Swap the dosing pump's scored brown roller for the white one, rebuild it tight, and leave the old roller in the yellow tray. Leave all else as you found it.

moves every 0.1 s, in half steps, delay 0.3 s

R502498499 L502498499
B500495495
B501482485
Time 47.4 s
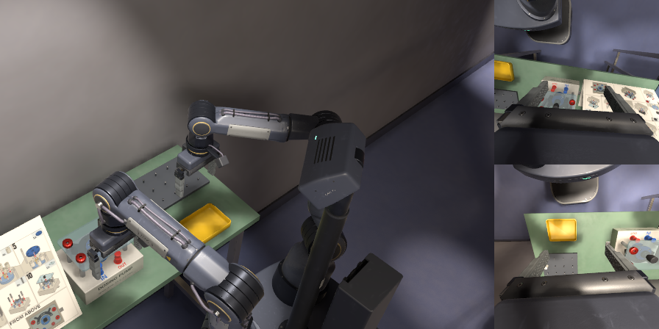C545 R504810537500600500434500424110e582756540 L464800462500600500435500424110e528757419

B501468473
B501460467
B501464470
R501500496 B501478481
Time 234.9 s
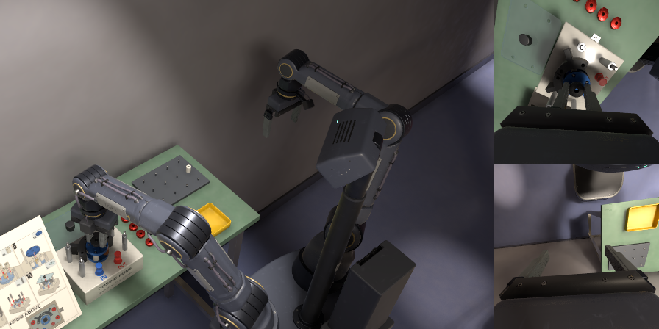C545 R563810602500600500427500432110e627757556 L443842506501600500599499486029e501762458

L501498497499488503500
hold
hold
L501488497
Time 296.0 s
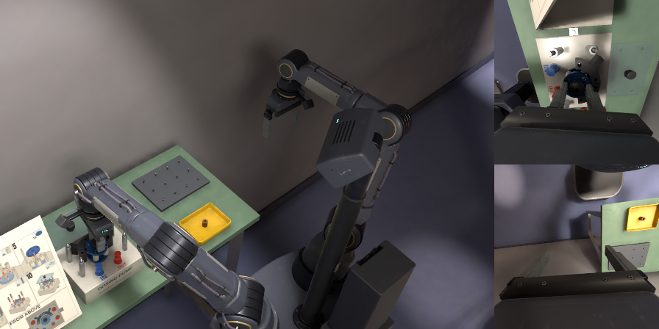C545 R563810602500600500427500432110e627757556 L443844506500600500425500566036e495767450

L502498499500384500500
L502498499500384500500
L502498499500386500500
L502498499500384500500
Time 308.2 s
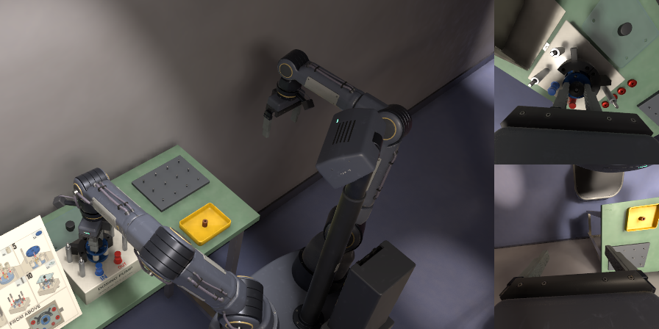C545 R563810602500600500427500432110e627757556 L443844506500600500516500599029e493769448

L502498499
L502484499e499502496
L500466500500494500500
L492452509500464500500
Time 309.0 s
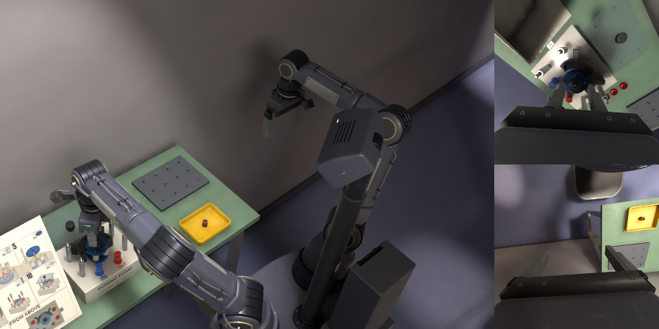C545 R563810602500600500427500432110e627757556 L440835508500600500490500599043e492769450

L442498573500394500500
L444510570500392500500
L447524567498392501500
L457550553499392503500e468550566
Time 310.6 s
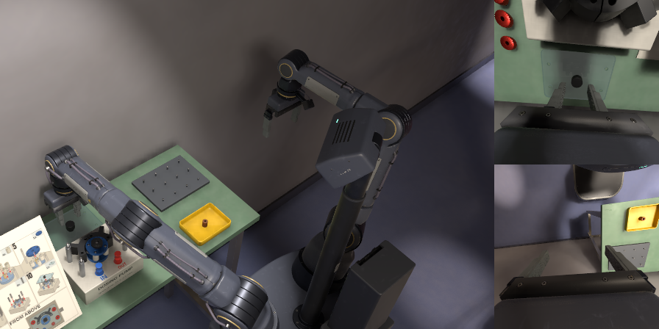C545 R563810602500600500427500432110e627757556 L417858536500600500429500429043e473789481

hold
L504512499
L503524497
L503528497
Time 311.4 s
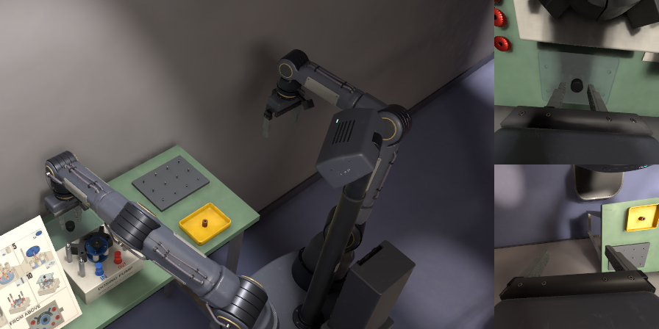C545 R563810602500600500427500432110e627757556 L418864536500600500429500429043e472790481

hold
hold
L502498499500500500460
L502498499500500500460
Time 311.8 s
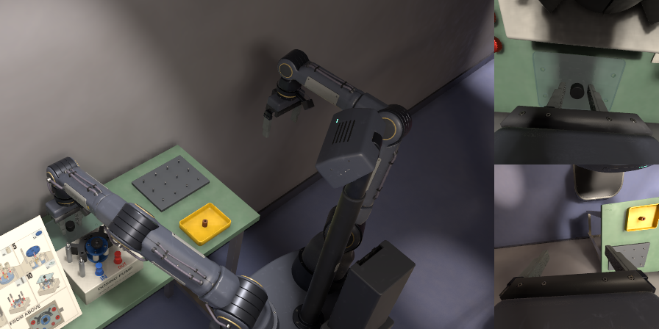C545 R563810602500600500427500432110e627757556 L418868536500600500429500429043e471791481

L502498499500500500460
L502498499500500500465
hold
hold
hold
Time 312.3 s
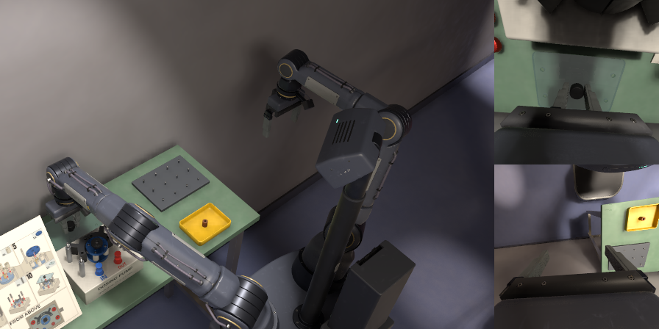C545 R563810602500600500427500432110e627757556 L418868536501600500429500429025e471791481

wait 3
L502480499
L502460499
L502442499
L502428499
L500408500
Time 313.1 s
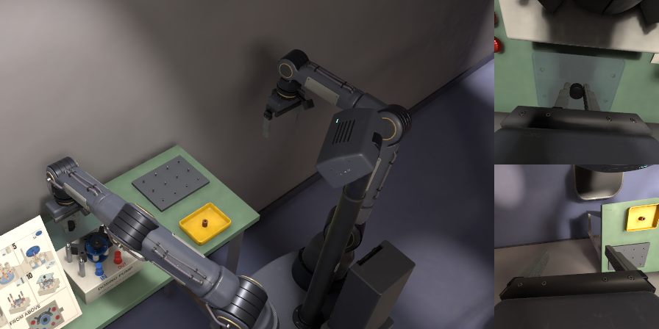C545 R563810602500600500427500432110e627757556 L418866536501600500429500429025e472790481

L502394499
L508386493
L517394482
L536422458e527458457
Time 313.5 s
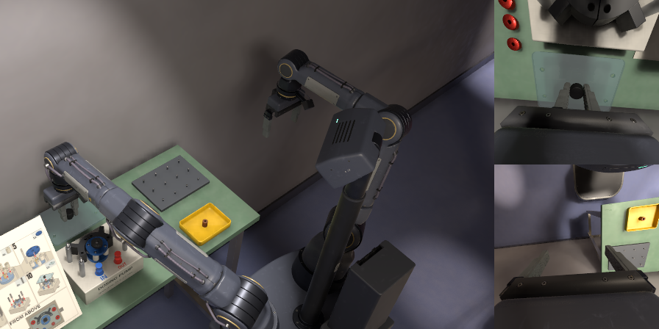C545 R563810602500600500427500432110e627757556 L418849536501600500429500429025e475786482

L557452432e542440420
L569478417e557436408
L574492413e567442412
L570500419
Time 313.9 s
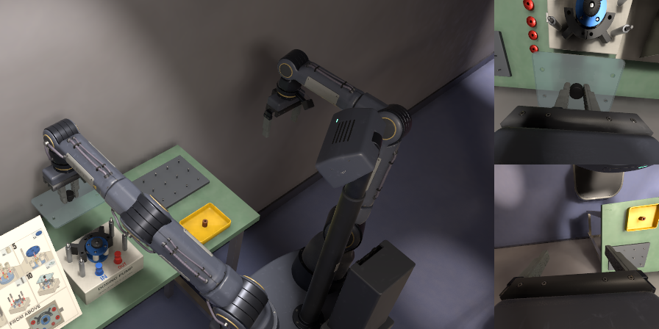C545 R563810602500600500427500432110e627757556 L423830529500600500429500429025e482776473

L560504429
L545512447
L527516468
L513510487
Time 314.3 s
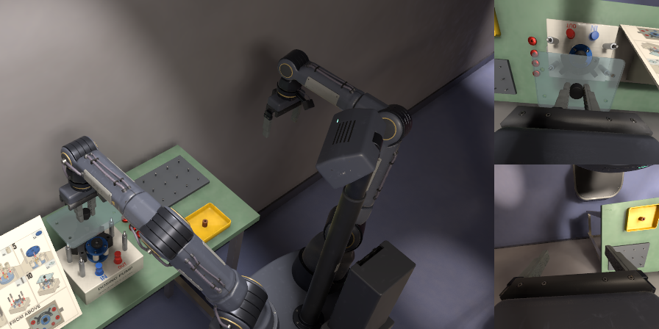C545 R563810602500600500427500432110e627757556 L438829512500600500429500429025e497765456

hold
hold
hold
L502506499
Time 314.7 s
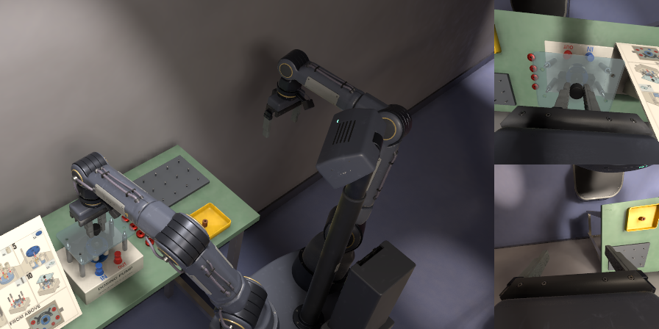C545 R563810602500600500427500432110e626757556 L443831506501600500429500429025e500764453

L502514499
L501518497
L501518497
L502520499
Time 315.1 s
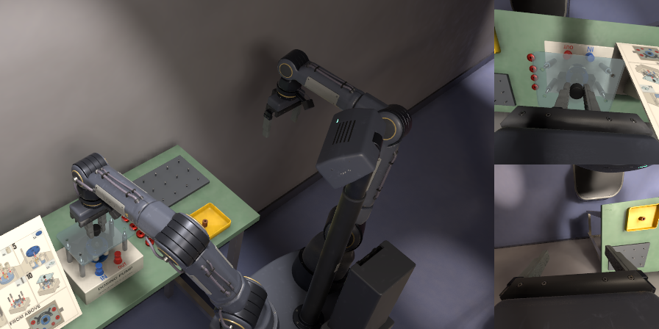C545 R563810602500600500427500432110e627757556 L443833506501600500429500429025e500764453

L502518499
hold
hold
L502498499
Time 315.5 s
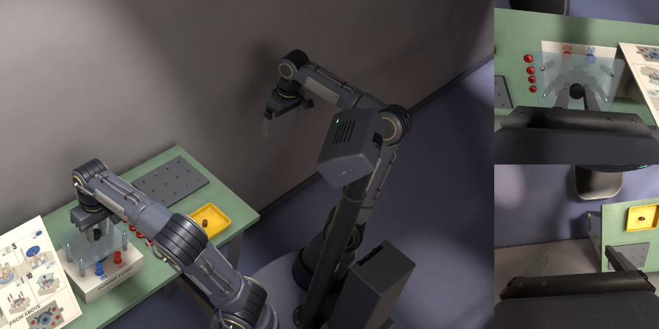C545 R563810602500600500427500432110e627757556 L443837506501600500429500429025e499764454

L502498499501500502500
hold
hold
L502500499500500500517
hold
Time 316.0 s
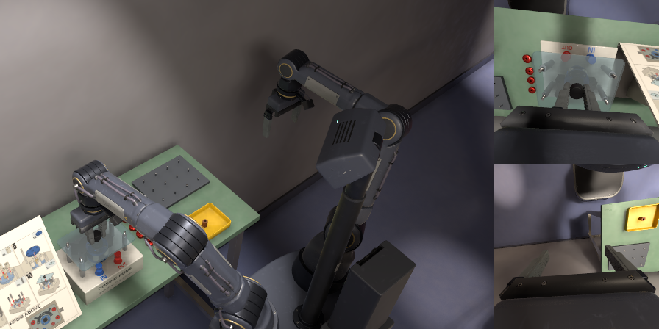C545 R563810602500600500427500432110e627757556 L443838506500600500429500429025e500764453

hold
hold
L501496497
L501484497
L502474499
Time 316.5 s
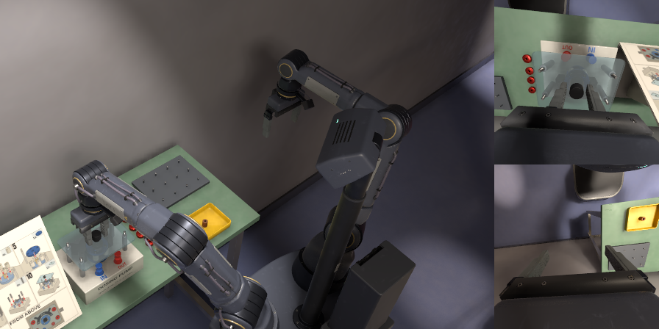C545 R563810602500600500427500432110e627757556 L443838506500600500429500429042e499764453

L503470501
L503470503500500500496
L512470523503500503500
L527474548504500507500
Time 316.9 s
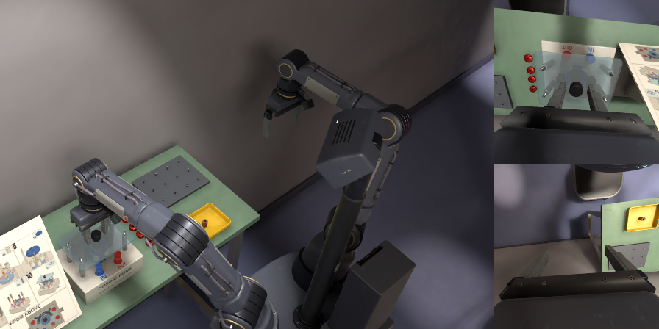C545 R563810602500600500427500432110e627757556 L443834506500600500429500429042e500764453

L540482573507500508500
L548492591510500509500
L552500596510500509500
L553506598510500509500
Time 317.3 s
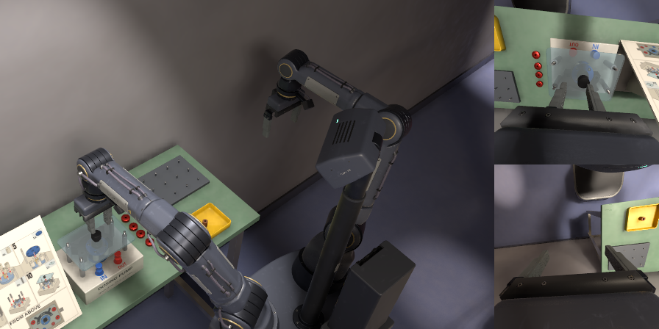C545 R563810602500600500427500432110e627757556 L447829513497600503429500429038e502763455

L547530588512500511500
L540560575512500511500
L524586545511500509500
L510600518510500509500e482510508
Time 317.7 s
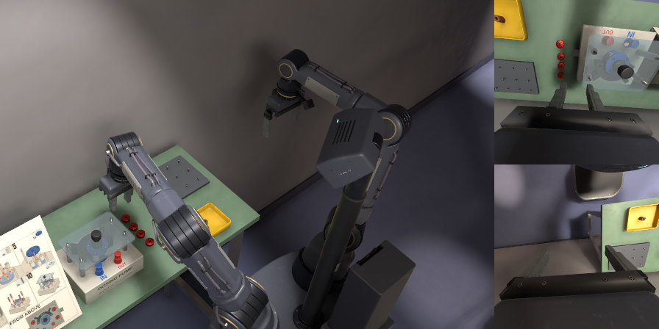C545 R563810602500600500427500432110e626757556 L457830535490599510429500429038e500763461

L503600501510500509500
L501594497510500509500
L501568496508500506500
L502542495506500504500
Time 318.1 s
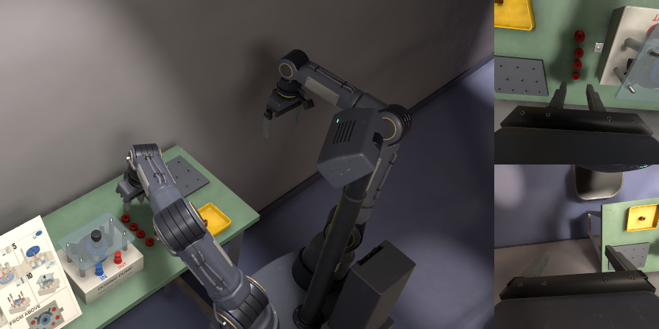C545 R563810602500600500427500432110e627757556 L462849543482597517429500429038e496765464

L501518496
hold
hold
hold
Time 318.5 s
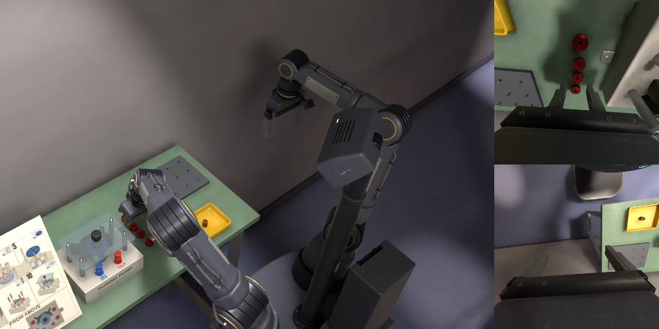C545 R563810602500600500427500432110e627757556 L462862543478595522429500429038e494766466

L502498499
L502500499
L501512497
L501526497
L501532497
L501528497
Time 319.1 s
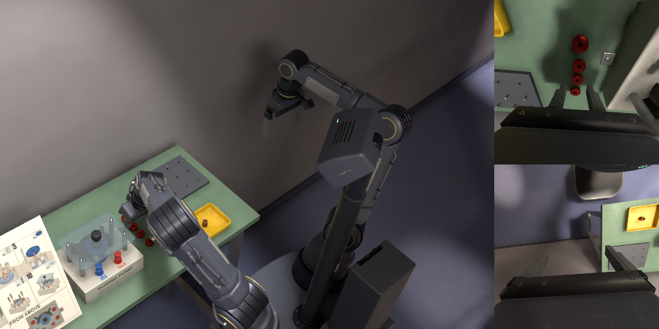C545 R563810602500600500427500432110e627757556 L462863543478595522429500429038e494766466

L502516499
hold
L501498497
L501498497500500500462
